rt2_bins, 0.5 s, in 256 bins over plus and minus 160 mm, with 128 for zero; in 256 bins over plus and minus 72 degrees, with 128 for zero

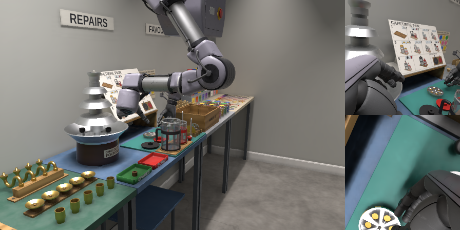R 357 -388 77, 19 86 -48, 0 -49 -87, 13, tips 15 33 124, 22 61 125, 5 61 125, -11 40 60, -27 38 55. L 200 82 241, -6 -73 -68, -92 31 -25, 96, tips 15 11 123, 26 -103 125, 5 -104 125, -16 -104 122, -40 -101 104. Base. Camera -425 1047 513, 42 -88 -23, -90 -44 1

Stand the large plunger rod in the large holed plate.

0 106 130 163 117 95 183 210 128 127 128 128 128 128 128 128 128 128 128 130 128 128 130 128 128 128 128 128 128 0 128 128 128 128 128 128 128 128 128 128 128 128 128 128 128 128 128 128
